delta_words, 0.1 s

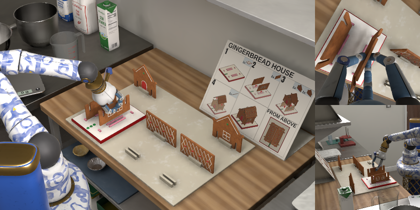R -180 1155 1509, 29 88 38, 70 8 -71, 3, tips 0 -13 147, 8 4 145, -5 4 146. Base. Camera 1256, -1 61 80, 100 2 0

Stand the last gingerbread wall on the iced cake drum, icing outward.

R right 1 down 3 tipaway 1 cw 2 close 3t500512494i495493496m508488493 B500500500
